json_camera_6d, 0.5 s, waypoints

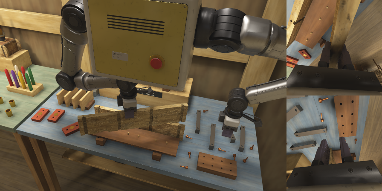R 361 154 974, -2 80 60, -29 57 -77, 27. L -63 78 992, -3 80 60, 21 59 -78, 20. Base. Camera 888, 2 -80 -60
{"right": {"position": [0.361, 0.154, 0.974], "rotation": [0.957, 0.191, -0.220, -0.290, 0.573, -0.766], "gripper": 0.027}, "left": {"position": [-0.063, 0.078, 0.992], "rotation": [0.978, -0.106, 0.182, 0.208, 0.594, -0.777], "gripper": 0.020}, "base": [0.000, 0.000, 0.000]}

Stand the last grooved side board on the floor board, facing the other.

{"right": {"position": [0.361, 0.154, 0.975], "rotation": [0.957, 0.192, -0.219, -0.291, 0.575, -0.765], "gripper": 0.027}, "left": {"position": [-0.065, 0.083, 0.984], "rotation": [0.647, -0.446, 0.618, 0.762, 0.403, -0.508], "gripper": 0.000}, "base": [0.000, 0.000, 0.000]}
